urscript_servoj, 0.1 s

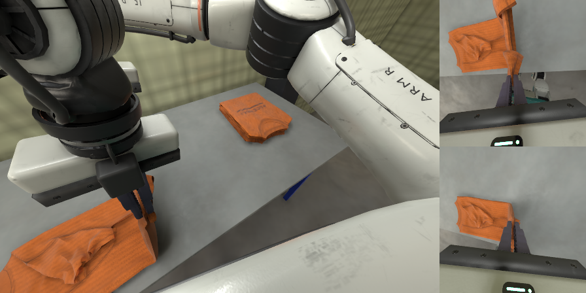R joints 110 -10 -96 53 -62 87 47, 473 136 1075, -5 17 -98, 28 -94 -18, 7. L joints 113 21 -84 121 -60 100 118, 271 80 1074, -4 17 -98, 28 -94 -17, 6. Torso joints 373. Base. Head -17 49. Camera 145 -23 1339, 63 -20 -75, -30 -96 0
servoj([1.9201, -0.1827, -1.6723, 0.9198, -1.0768, 1.5185, 0.8150]) # right
rq_move(241) # right
servoj([1.9715, 0.3663, -1.4620, 2.1094, -1.0459, 1.7485, 2.0657]) # left
rq_move(243) # left
set_torso([0.373])
set_base([0.000, 0.000, 0.0000])
set_head([-0.3002, 0.8503])

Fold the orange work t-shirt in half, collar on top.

servoj([1.9212, -0.1731, -1.6736, 0.9309, -1.0774, 1.5162, 0.8245]) # right
rq_move(243) # right
servoj([1.9706, 0.3577, -1.4615, 2.1034, -1.0482, 1.7490, 2.0595]) # left
rq_move(245) # left
set_base([0.000, 0.000, 0.0100])
set_head([-0.2989, 0.8503])
